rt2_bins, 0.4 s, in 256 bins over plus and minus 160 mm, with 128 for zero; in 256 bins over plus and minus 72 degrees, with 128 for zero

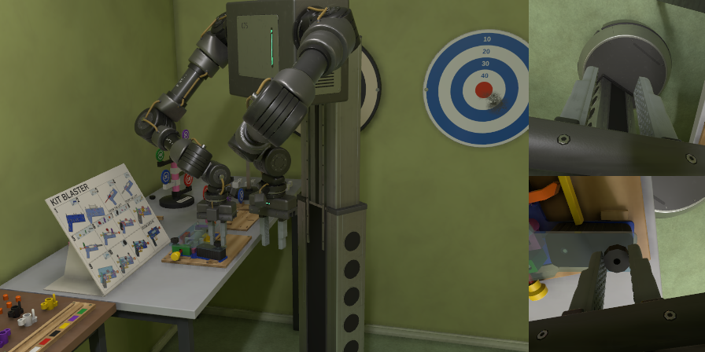R 227 -105 69, 0 0 -100, -68 73 0, 23. L 249 250 181, 0 0 -100, 42 -91 0, 37. Base. Camera 992 1447 716, -50 -83 -25, -85 52 -3

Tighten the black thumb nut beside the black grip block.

0 128 128 128 127 129 41 224 128 128 128 128 128 128 168 128 128 128
